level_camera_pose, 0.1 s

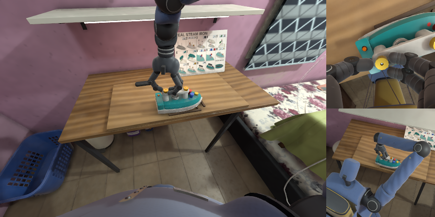R 10 346 423, 0 100 0, 97 0 -22, 25, tips 0 -24 158, 15 23 160, -15 23 160. Base. Head 3 48. Camera 479, 0 74 67, 100 0 0
R503586356500600500597500478025t500500500i500500500m500500500 B500500500 E500500

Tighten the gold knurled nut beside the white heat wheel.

R503586356500600500598500521025
